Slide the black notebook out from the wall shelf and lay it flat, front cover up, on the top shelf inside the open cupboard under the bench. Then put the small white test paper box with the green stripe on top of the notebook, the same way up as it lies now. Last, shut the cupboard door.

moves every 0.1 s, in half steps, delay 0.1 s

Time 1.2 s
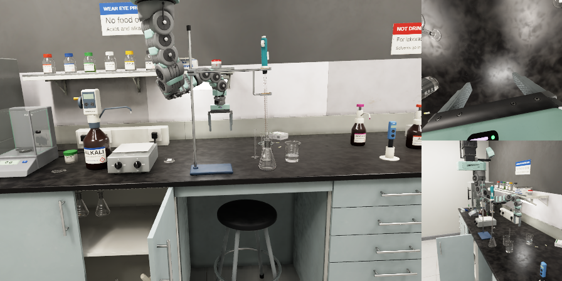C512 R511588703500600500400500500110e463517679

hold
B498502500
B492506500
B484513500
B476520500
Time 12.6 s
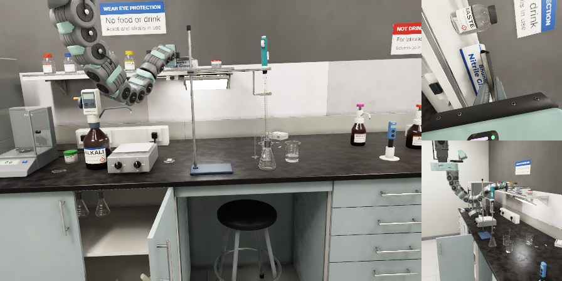C512 R450480719513503599501400503013e416517612

R486486403506500498500e481528447
R489486415e482522455
R495488438
R497490461
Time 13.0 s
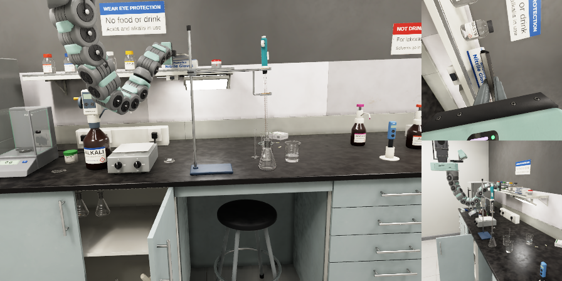C512 R447478699513502599500400502013e412521603

R500492483
hold
hold
hold
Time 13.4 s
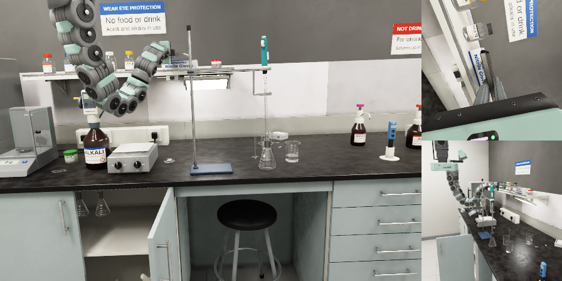C512 R447477695513501599500400501013e412521602

R500496500504500501500
hold
hold
hold
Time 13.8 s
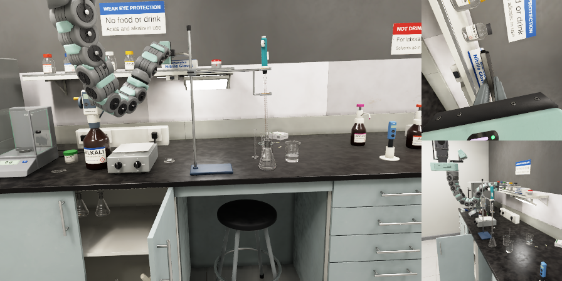C512 R447477695513500599500400500013e412521602

hold
R501496502
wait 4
B493499500
B481499500
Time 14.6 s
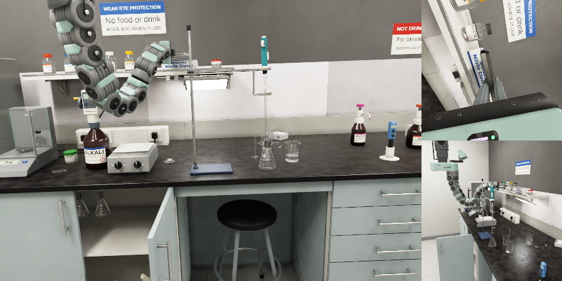C512 R447477695513500599500400500013e412521601

B468498501
B457498501
R499498498 B447497501
B441497501
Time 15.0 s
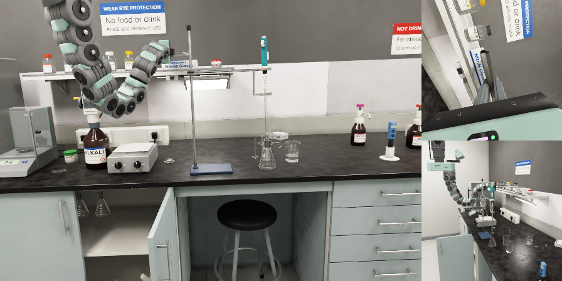C512 R447477680513500599500400500013e412521583

B438497502
B438497502
B441497501
B447497501
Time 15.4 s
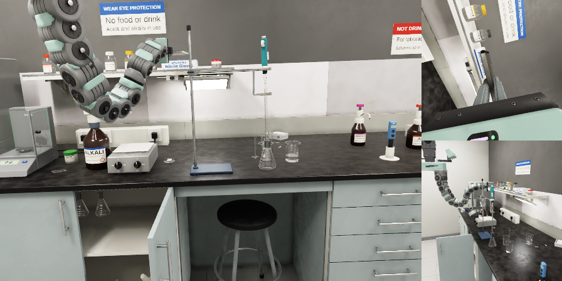C512 R447477653512500599500400500013e413521557

B456498501
B468498501
B480499500
hold
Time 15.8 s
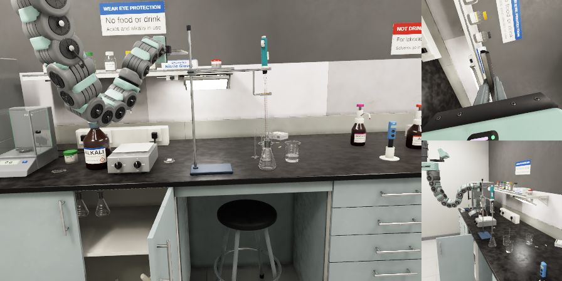C512 R448477636512500599500400500013e414521541

hold
hold
hold
hold
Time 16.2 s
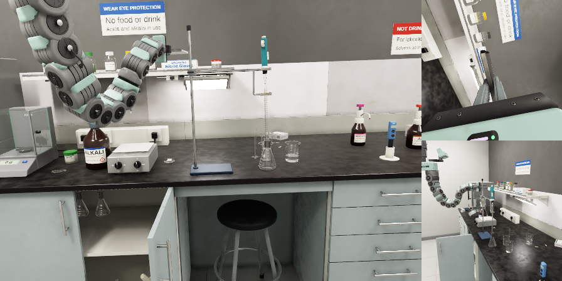C512 R448477635512500599500400500013e413521542

R498500501
R493508498503502501500
R484520497503506501500
R469542492503512503500
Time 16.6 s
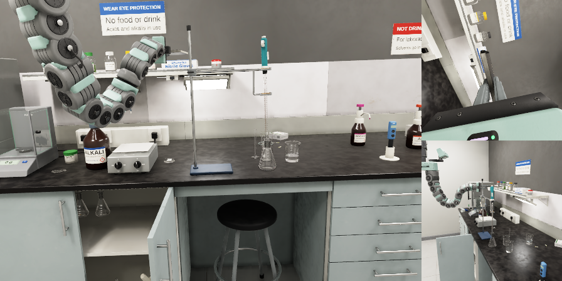C512 R447479635514500599501400500013e410523541

R459564485503514503500
R454588474503516501500
R457598462503516501500
R456600450500514500500e419566416
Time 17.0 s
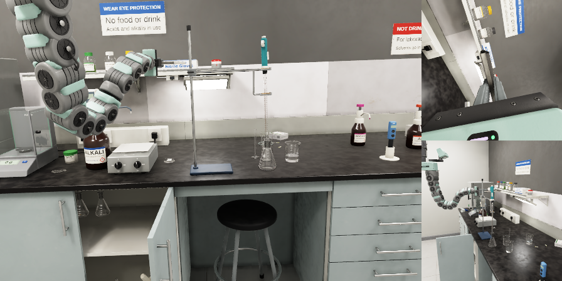C512 R438496629526499597502400498013e392536530

R461598440500514500500e429558409
R465596432499512498500e436554400
R467594425499510498500
R468592418499506496500
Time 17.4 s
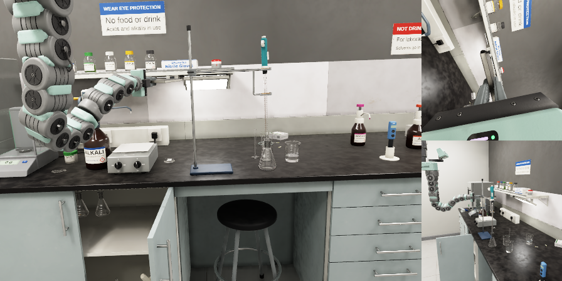C512 R430516615535499594501400499013e377547509

R466588417501506496500
R465586413
R464584411501502497500
R465582408
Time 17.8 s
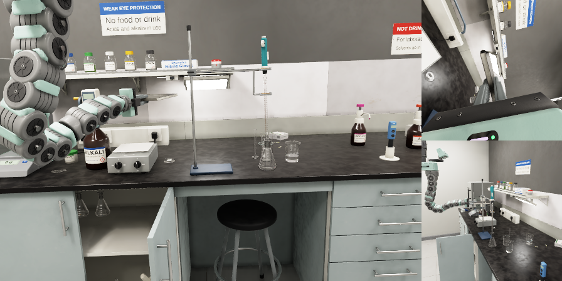C512 R423533597538498593498400498013e369554483

R464580411
R463574414503498501500
R463572415503496501500
R463572415501494504500
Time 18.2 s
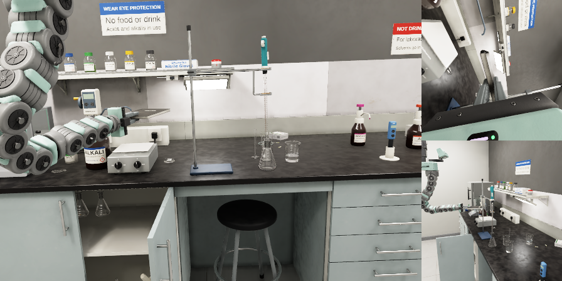C512 R415549578536497593498400497013e367556458

R461574416501494504500
R461576414501494504500
R461576414501494502500
R459578415499490503500
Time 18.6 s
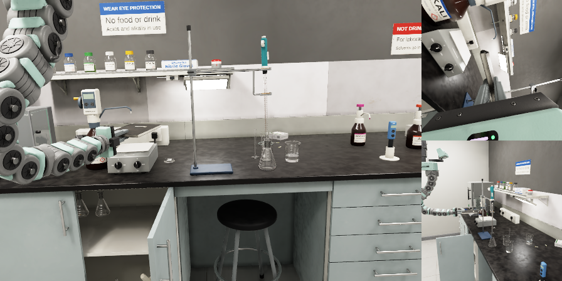C512 R407564560532497595501400497013e370555437

R458580417499488503500e519496423
R455582416499486503500e522498431
R451586418500484500500e533502437
R453588421499480498500e545506448
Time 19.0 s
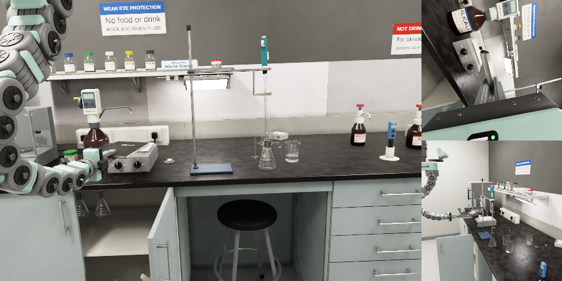C512 R397581542522498597502400498013e375555422

R451586424497478499500e549510459
R454580431497478499500
R460572442499478498500
R469554460499482498500
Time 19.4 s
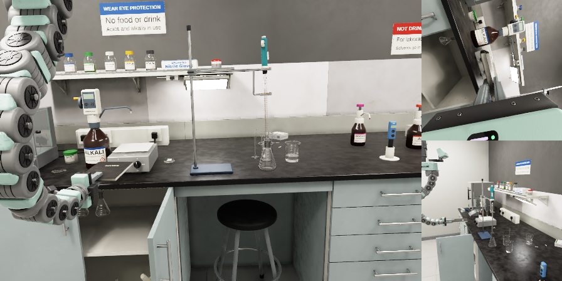C512 R387597527506499600501400499013e385558416

R479536478497488499500
R490516489499494498500
hold
hold
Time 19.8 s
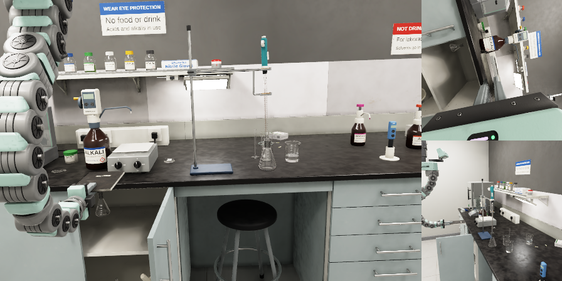C512 R385602524501500600500400500013e388559415

hold
R500502500
R500506500e500506500
R500514500e499514498
R500522500e499522498
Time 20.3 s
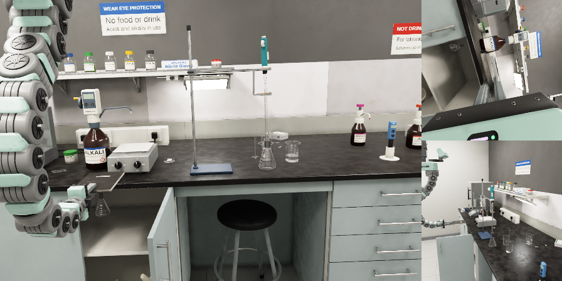C512 R385603524501501600500400501013e387560415

R501526502503500501500e500530500
R501534502e502536499
R500542500e502544499
R500548500e501548502
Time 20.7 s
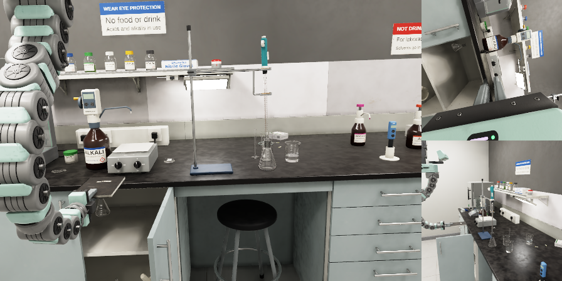C512 R385610524501501600500400501013e388568415

R500554500e499552504
R500554500e499552504
R500552500e501548502
R500544500e500544500
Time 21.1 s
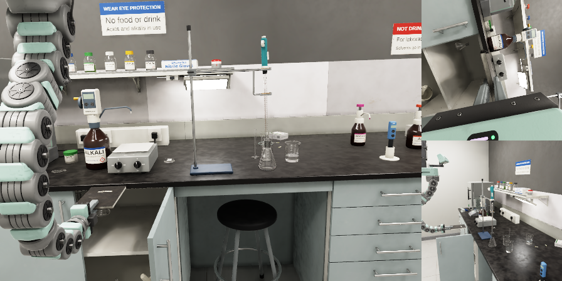C512 R385622524501501600500400501013e387579416

R500542500e500544500
R500542500e500544500
R501544502e501546502
R501544502e501546502
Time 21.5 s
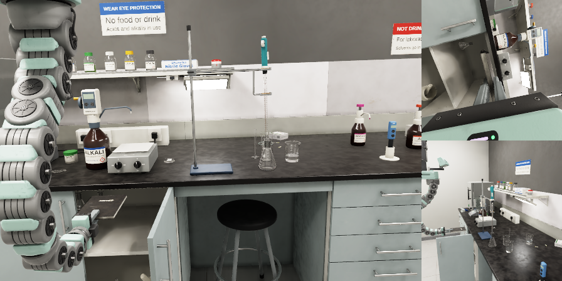C512 R385631524501501600500400501013e387588416

R500546500e501546502
R500544500e500544500
R500544500e500544500
R500540500e500544500
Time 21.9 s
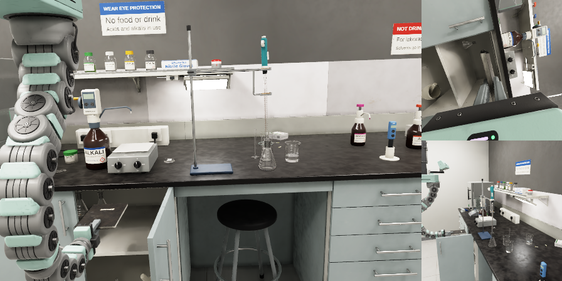C512 R385641524501501600500400501013e387598416

R500542500e500544500
R501542502e500544500
R501544502e500546500
R500544500e500546500
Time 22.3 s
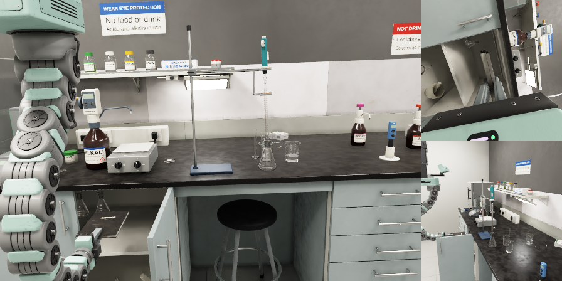C512 R385650524501501600500400501013e387607416

R500546500e500546500
R498544501e500546500
R498546501e501548502
R500546500e501546502
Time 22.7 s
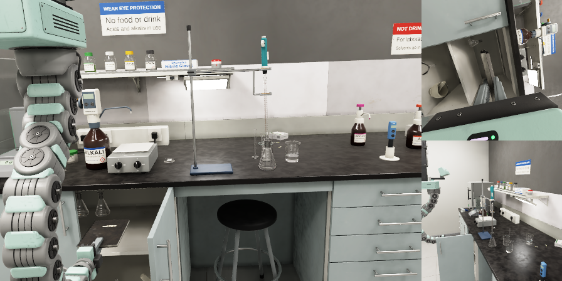C512 R385660524501501600500400501013e387617416

R500544500e500544500
R501542502e500544500
R500542500e500544500
R500542500e500544500
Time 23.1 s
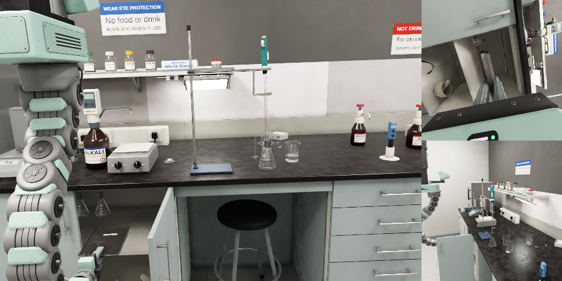C512 R385670524501501600500400501013e387626416

R500544500e500544500
R500544500e501546502
R500542500e500544500
R501538502e499542498
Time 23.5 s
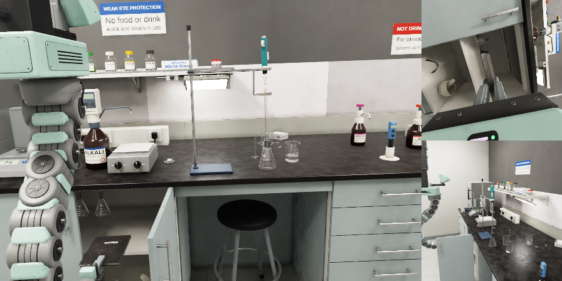C512 R385679524501501600500400501013e387636416

R501532502e501538496
R500526500e501530496
R500516500e499522498
R500508500
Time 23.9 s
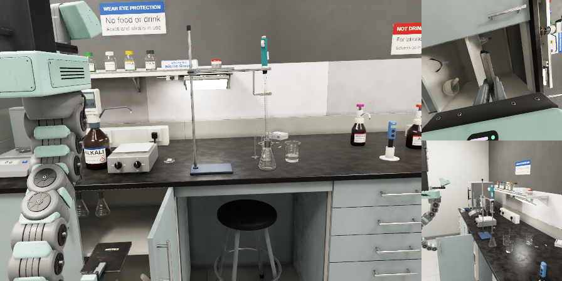C512 R385686524501501600500400501013e387642415

hold
hold
R498506513
R499512528
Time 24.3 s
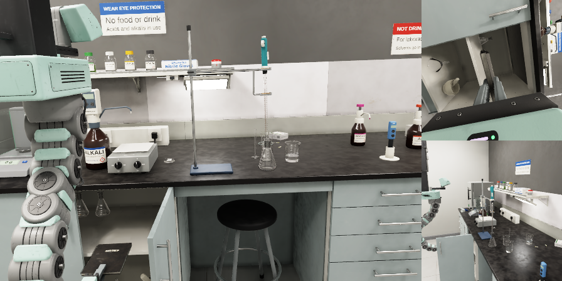C512 R385686524501501600500400501013e387643416

R500520553
R501528574
R500534594
R499536603
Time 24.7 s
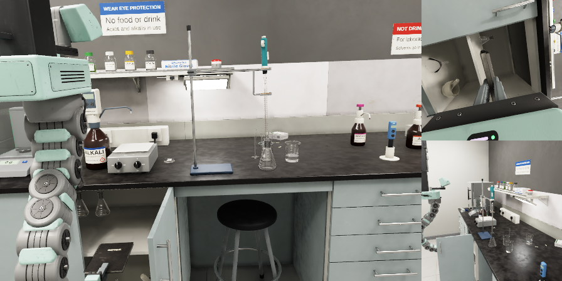C512 R385692536501500600500400500013e387651428

R499532609
R500530606
R501524604
R500522600
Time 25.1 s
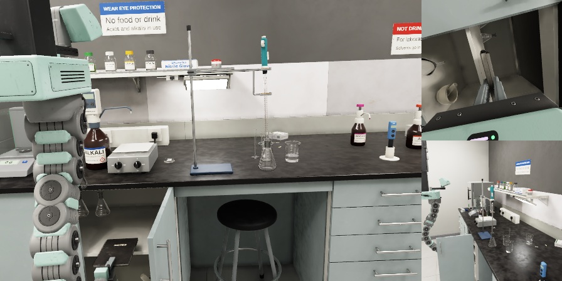C512 R385699558501500600500400500013e387659449

R498522596
R500522596
R500522583
R500522566
